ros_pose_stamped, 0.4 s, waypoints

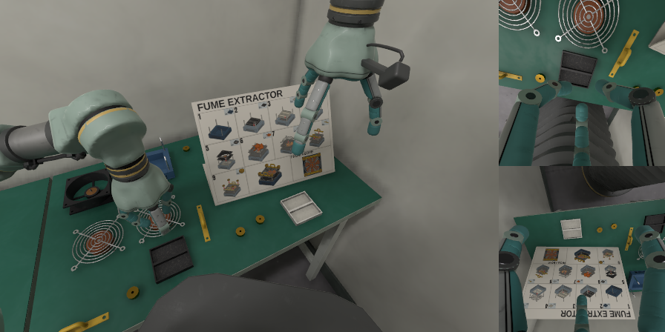R 449 -56 343, 0 0 -100, 0 100 0, 142, tips 0 -82 147, 71 41 147, -71 41 147. L 332 248 146, 0 0 -100, 99 -17 0, 34, tips 0 29 147, 20 -12 147, -20 -12 147. Base. Head 9 44. Camera 107 15 559, 71 12 -70, 16 -99 0
right_pose: {position: {x: 0.4488, y: -0.0564, z: 0.3429}, orientation: {x: -0.002, y: -1.000, z: 0.000, w: 0.001}}
right_gripper: {position: 0.1421}
right_thumb: {thumb_x: 0.0000, thumb_y: -0.0818, thumb_z: 0.1467}
right_index: {index_x: 0.0707, index_y: 0.0408, index_z: 0.1467}
right_middle: {middle_x: -0.0707, middle_y: 0.0408, middle_z: 0.1467}
left_pose: {position: {x: 0.3320, y: 0.2478, z: 0.1459}, orientation: {x: 0.766, y: 0.643, z: -0.003, w: 0.000}}
left_gripper: {position: 0.0342}
left_thumb: {thumb_x: 0.0000, thumb_y: 0.0290, thumb_z: 0.1471}
left_index: {index_x: 0.0201, index_y: -0.0116, index_z: 0.1470}
left_middle: {middle_x: -0.0201, middle_y: -0.0116, middle_z: 0.1471}
base: {forward: 0.0000, left: 0.0000, turn_left: 0.000}
head: {pan: 0.164, tilt: 0.769}

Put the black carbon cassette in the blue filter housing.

right_pose: {position: {x: 0.4489, y: -0.0565, z: 0.3429}, orientation: {x: -0.002, y: -1.000, z: -0.001, w: 0.001}}
left_pose: {position: {x: 0.3177, y: 0.2453, z: 0.1026}, orientation: {x: 0.588, y: 0.809, z: 0.000, w: -0.002}}
left_gripper: {position: 0.0141}
left_thumb: {thumb_x: 0.0000, thumb_y: 0.0147, thumb_z: 0.1425}
left_index: {index_x: 0.0072, index_y: -0.0038, index_z: 0.1409}
left_middle: {middle_x: -0.0072, middle_y: -0.0038, middle_z: 0.1409}
base: {forward: -0.0001, left: -0.0003, turn_left: 0.000}
